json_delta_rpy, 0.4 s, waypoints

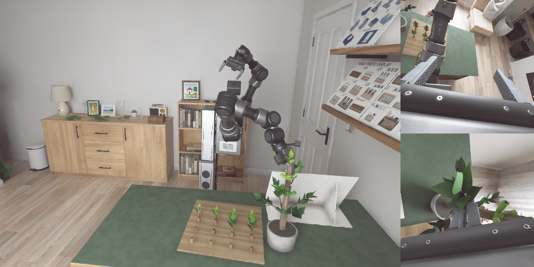R 396 -655 1117, 44 -54 -72, 21 -72 66, 5. L 29 -176 1532, -32 -74 -59, -93 13 35, 110. Base. Camera 211 -1751 1627, -21 93 -29, 97 23 1

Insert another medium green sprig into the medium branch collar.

{"right": {"position": {"x": -0.4, "y": -2.2, "z": -2.1}, "rotation": {"roll": -0.1, "pitch": 0.1, "yaw": 0.0}, "grip": 0.00}, "left": {"position": {"x": 0.8, "y": 1.1, "z": 0.6}, "rotation": {"roll": 0.2, "pitch": 0.2, "yaw": 0.2}}, "base": {"forward": 0.0, "left": 0.1, "turn_left": 0.0}}
